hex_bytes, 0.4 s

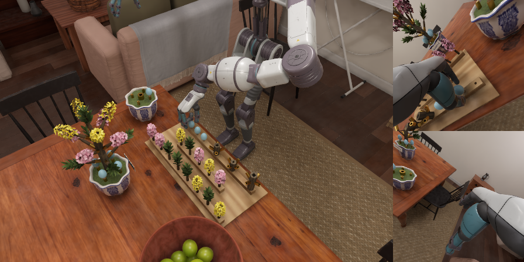R -385 752 1527, 0 100 0, -75 0 -66, 119, tips 21 -14 152, 30 130 154, 6 130 155. L -37 1034 944, 16 97 -19, 80 -1 60, 24, tips 21 -27 153, 22 -89 155, 9 -54 93. Base. Camera 1866, -1 76 65, 100 1 0

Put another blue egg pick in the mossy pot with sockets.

8008008008008008000008008008008008008008008008008027FB800800800800D9D8037C880081284E801800800800800800800
